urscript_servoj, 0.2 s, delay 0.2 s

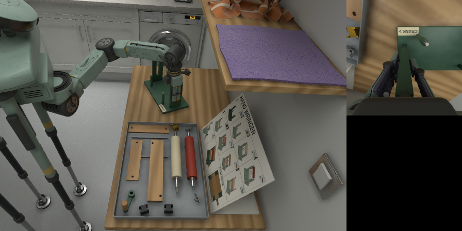R joints -52 98 78 98 -96 -97 128, 754 24 97, 9 1 -100, -8 100 0, 24. Torso joints 591. Base. Camera 371 -829 890, 29 64 -71, 93 -35 7
servoj([-0.9154, 1.7191, 1.3598, 1.7152, -1.6816, -1.7006, 2.2427])
rq_move(203)
set_torso([0.591])
set_base([0.000, 0.000, 0.0000])

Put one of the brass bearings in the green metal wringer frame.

servoj([-0.9146, 1.7178, 1.3608, 1.7156, -1.6805, -1.6993, 2.2418])
rq_move(182)
